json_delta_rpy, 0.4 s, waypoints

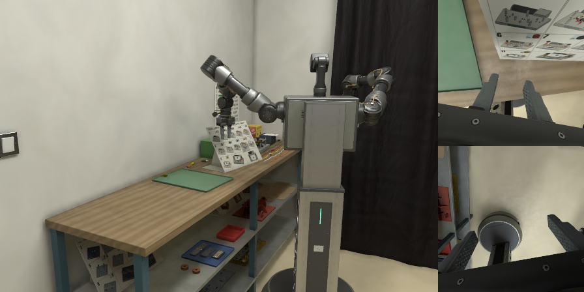R 567 -272 257, 0 0 -100, 0 -100 0, 110. L 273 508 217, 0 -1 -100, 71 -70 1, 40. Base. Camera -1874 296 612, 97 12 -20, 12 -99 0

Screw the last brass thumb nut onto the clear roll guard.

{"right": {"position": {"x": 0.7, "y": -0.7, "z": -0.6}}, "left": {"position": {"x": -56.6, "y": 69.9, "z": 0.6}, "rotation": {"roll": 0.7, "pitch": 0.2, "yaw": 46.4}}, "base": {"forward": 0.0, "left": 0.0, "turn_left": -0.1}}
